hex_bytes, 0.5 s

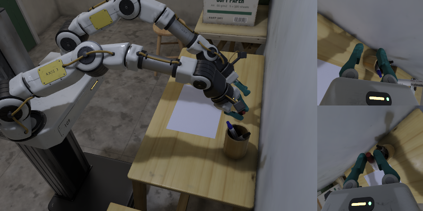R 198 615 554, 62 78 -4, -60 44 -67, 15. L 255 683 725, 69 66 -31, -4 -39 -92, 30. Camera 1634, -6 71 70, 100 9 0

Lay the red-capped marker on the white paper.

4B97FF72B66E5F2B9AFFF8007FF80080080080095B
